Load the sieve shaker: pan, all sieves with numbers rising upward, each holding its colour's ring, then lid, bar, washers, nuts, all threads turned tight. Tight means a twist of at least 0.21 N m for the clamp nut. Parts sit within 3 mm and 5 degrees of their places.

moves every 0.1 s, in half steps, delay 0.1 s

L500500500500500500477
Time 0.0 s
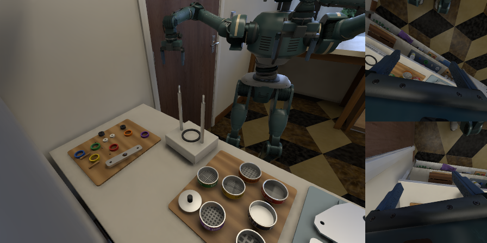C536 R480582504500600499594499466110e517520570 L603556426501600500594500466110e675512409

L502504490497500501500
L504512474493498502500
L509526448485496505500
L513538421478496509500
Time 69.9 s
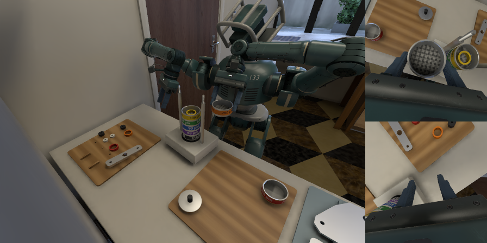C536 R465601420462591484461500592050e451556495 L529587389468582453417500556076e606538369

R399544496499512502500 L417498561499522502500
R397542495501510503500 L416500524500524500500
R398544493501510503500 L421504489502520501500
R400546494499510502500 L438504472501514503500
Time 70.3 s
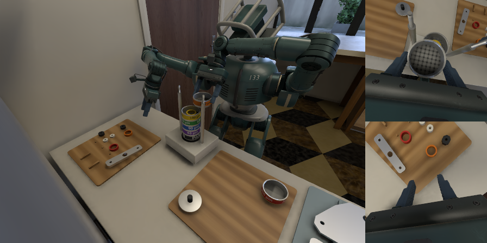C536 R444610419460591487469500595050e448566499 L512586401462582457426501567076e590537376

R405550496499510502500e490536498 L459502474499508502500
R422564496499510502500e489538494 L481500482
R446578497e492532493 L495500492
R470566499499502502500e496518494
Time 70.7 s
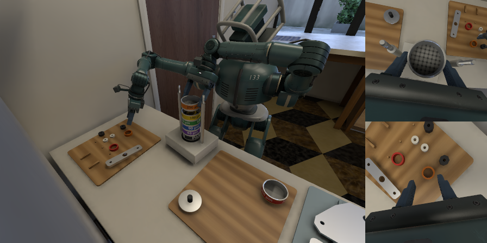C536 R425622418459591490477500597050e446573499 L502586397459582460431500572076e586541375

R487546499
R496522499
R500508500500500500500
hold
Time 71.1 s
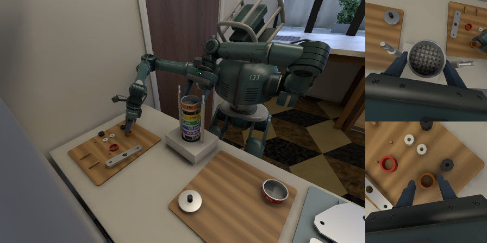C536 R421632418459591490478500597050e445576499 L502586396459582460431500572076e586541375

R501500498
R499502497 L500502500
R498506499 L500508500
R500510500 L500516500
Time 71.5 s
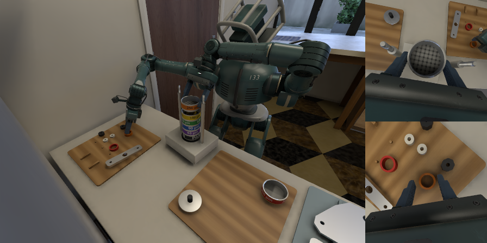C536 R421633418459591490478500597050e445576498 L502587396459582460431500572076e586541375

R500518500 L500520500
R500524500 L500520500
R498522499e498514495 L500516500
R500514500e498514499 L499512502
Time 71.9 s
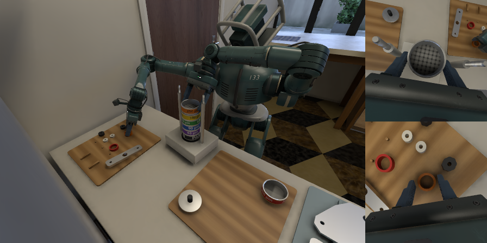C536 R421637418459591490478500597050e445576498 L502591396459582460431500572076e585542374

R499506502e499508502
R500502500
hold
R501500498500500500485 L500504500502502501510
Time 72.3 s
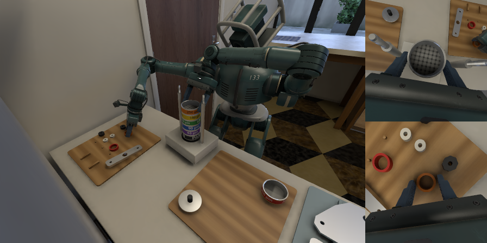C536 R420638418459591490478500597050e444578498 L502592396459582460431500572076e585542374

L500504500502502501506
hold
hold
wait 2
R500482500 L506486507
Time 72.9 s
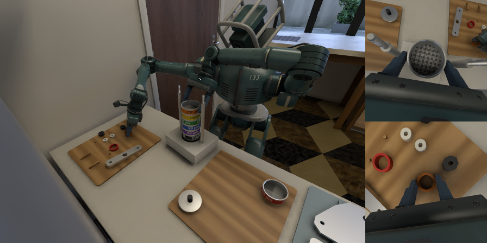C536 R421638417459591490478500597041e444578498 L502592396458582461431500573082e585543374

R500462500 L516474515
R510434502500498500500 L538470523
R525414501500496500500 L555476525
R553414501500490500500 L565486499e552484488
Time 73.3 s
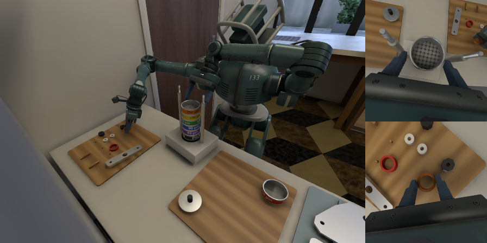C536 R421631418459591490477500597041e445577499 L506588399458582461431500573082e588540374

R576428503502484501500 L568494468
R591440502502480501500 L571502441
R597446503501480498500 L574510430501498498505
R597448503501480498500e507468494 L570522424
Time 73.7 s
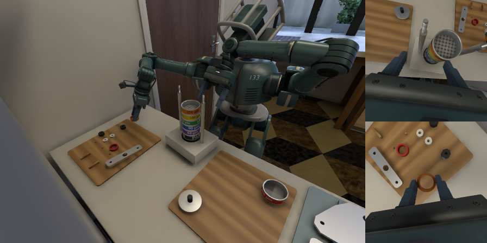C536 R436614418459590486467500594041e446573500 L520586394458582461431499573082e602540368

R597448503501480498500 L564534422
R599446503501480498500 L560544420500496500500
R599446503501480498500 L558548421
R599446503500480500500 L557548423498496499500e581548484
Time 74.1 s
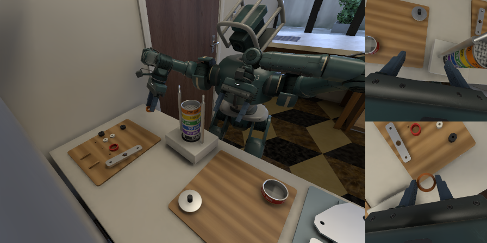C536 R457602419462590480453500588041e447566498 L535593377458582460430499572087e621549360

R599448503500478500500 L557548423e583550491
R599448503501478498500 L557548423498496499500e581552496
R600448501501480498500 L558550421e582554503
R600452489501482498500 L557550423500496500500
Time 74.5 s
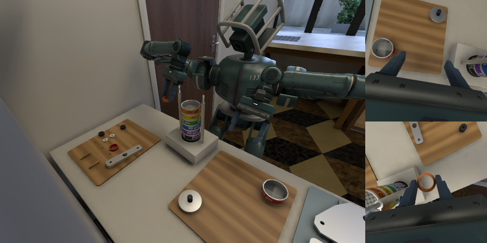C536 R478591420466590474440500580041e450556492 L547604361460582459428500570087e639561357

R600460474501486498500 L557550423
R590476449501490498500e548436424 L558550421501496498500
R576490428e551446417 L557550423
R543500416e538470422 L552552430500496500500
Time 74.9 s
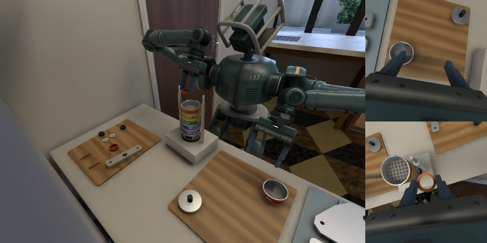C536 R499582415468590471432499573041e458542479 L559614344461582458427500568087e655572360

R508504416e521492438 L544552440
R484506434 L527546463
R478504457 L510538485
R484502479 L501520496
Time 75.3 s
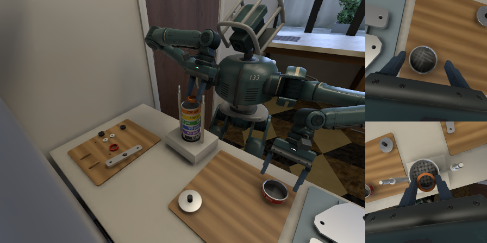C536 R503583398469591472431499573041e464538465 L568626331461582458426499567087e664580364

L500506500
hold
hold
hold
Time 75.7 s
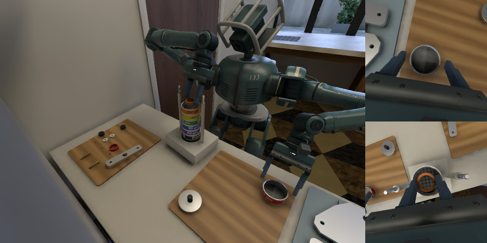C536 R501583396469591471431500573041e464539464 L569628331461582458426500567087e664581364

hold
hold
R499498502
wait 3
R501510498 L500510500
R500522500 L498520499
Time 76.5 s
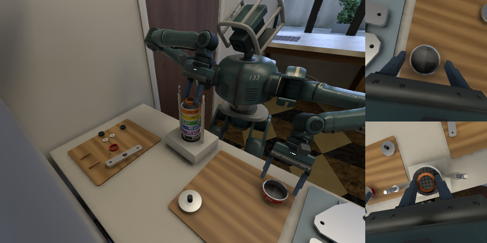C536 R501583396469591471431500573041e464539465 L569628331461582458426500567087e664581364

R500528500 L498530499
R500528500 L498534499
R500524500 L499532502
R500520500 L500522500
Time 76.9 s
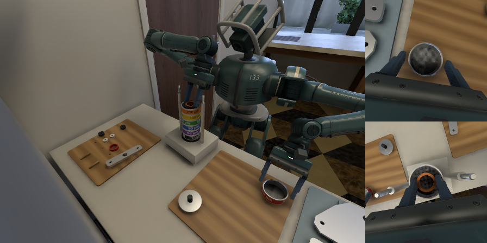C536 R501588396469591471431500573041e463540464 L568634331461582458426499567087e664582363

L500512500
hold
hold
R500500500500500500510 L500500500500500500482
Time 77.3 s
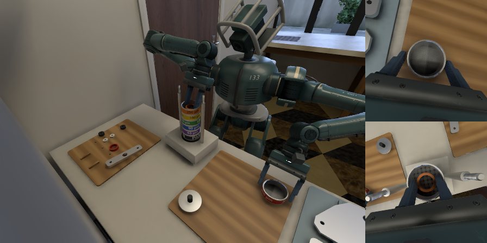C536 R501591396469591471431500573041e462541463 L568637331461582458426499567087e663583363

hold
hold
R500500500500500500497
hold
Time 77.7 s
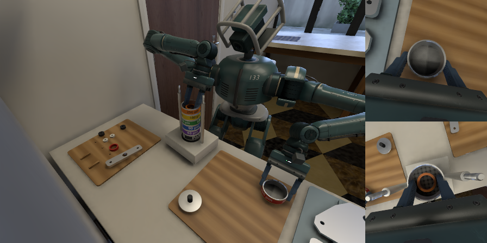C536 R501591396469591471431500573047e462541463 L568637331461582458426499567076e663583363

hold
L500500500500500500492
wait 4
R500484500 L500484500
R502470501 L499464502
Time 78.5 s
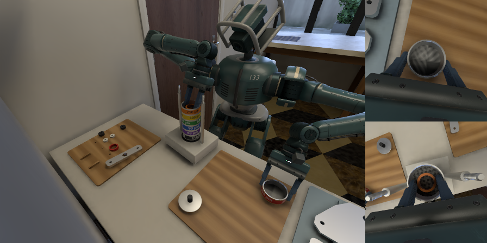C536 R501590396469591471431500573043e462541463 L568637331461582458426499567076e663583363

R507464509500498500500 L498436506e497474503
R513466522500494500500 L493416512501498498500
R520478544500490500500 L480412531501496498500
R521490563500484500500e489494545 L466420551503496499500
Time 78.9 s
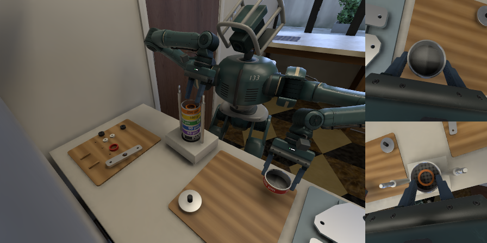C536 R503583399470591470429500571043e463540465 L567622333462582458425500566076e663579363

R493496574500480500500 L456434565503496497500
R456500575500478500506 L449442573506494496500
R427512562500482500500 L446448576506494496500
R412522541500488500500 L448450576505494498500e423442488
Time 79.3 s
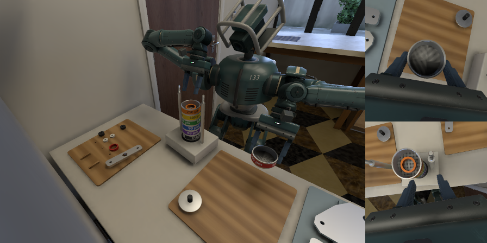C536 R499583415475590465420500559049e457543479 L557608347466584459422500563076e652569359

R406534511 L450450575505494498500e422436498
R405546485502504501500 L450448575505494498500
R406550473502510501500 L448448575506494496500
R407550469500510500500 L448450575506494496500
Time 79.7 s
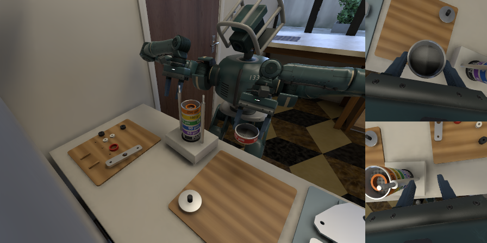C536 R479591416476591466419500558049e449559493 L547597364470587460419499559076e635556358

R407548469500510500500 L450448575503496497500
R406550466499510502500e493526508 L450448575503496497500
R406550466499512502500 L448450576505496498500
R406548466499512502500 L445456578
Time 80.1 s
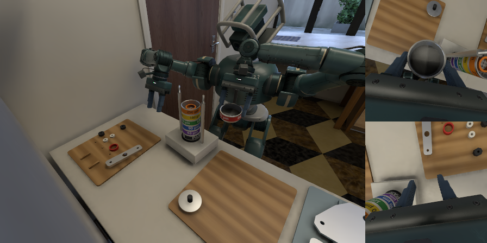C536 R459601409473591468423500564049e446568495 L536586380474589462417500556076e617544363

R406548466499510502500 L439466577500504500500
R405550468499510502500 L433476575497512503500e428470548
R406550466499510502500 L426488566493518506500e434480544
R406548466499510502500 L421498551493522508500e440492535
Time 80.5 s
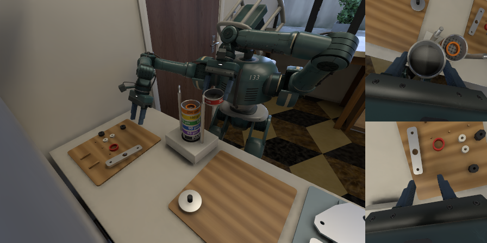C536 R438612402471591470428500569049e445572494 L522579396472588462420500560076e600536373

R406546465497510501500 L419504516490522509500
R408548467498510499500 L425504484489518511500
R416552468500510500500 L442502472492512510500
R427552472499508502500 L462502475493508506500
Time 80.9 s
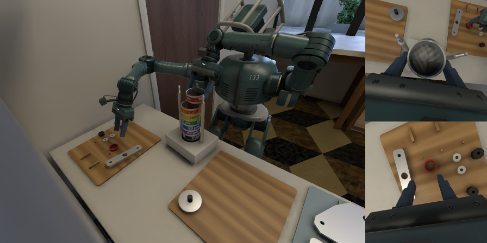C536 R418623395469591472433500574049e444574487 L505580399461583461429500571076e589536378

R454546480 L480500484
R480536490499502502500 L494500493
R495520496e500500494
Re501496498
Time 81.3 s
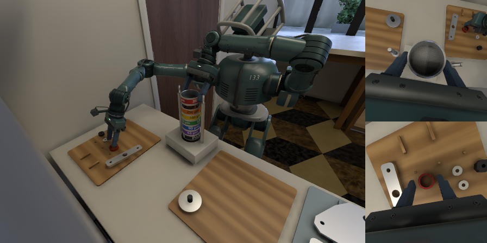C536 R410632392468591473435500576049e443577481 L502580396459582460431500572076e587538377

hold
R501500498
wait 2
R501506498 L500508500
R501512496 L500518500
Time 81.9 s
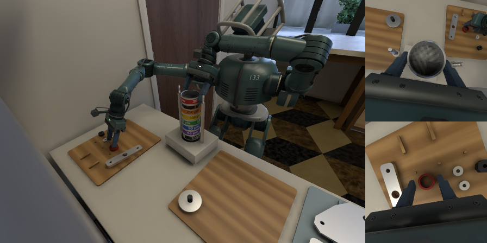C536 R410632392468591473436500576049e443577481 L502580396459582460431500572076e587538377

R503520497 L500522500
R503524499 L500518500
R501522498 L500514500
R501516498 L500510500
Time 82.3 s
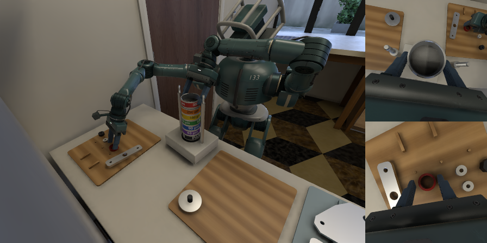C536 R411636391468591473435500576049e443578480 L502584396459582460431500572076e587539376

R500508500 L500506500
hold
hold
R500500500500500500486 L500504500500500500510
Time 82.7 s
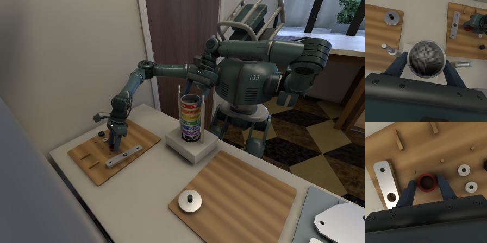C536 R411638391468591473436500576049e443579480 L502585396458582460431500572076e586539376

L500504500500500500506
hold
hold
hold
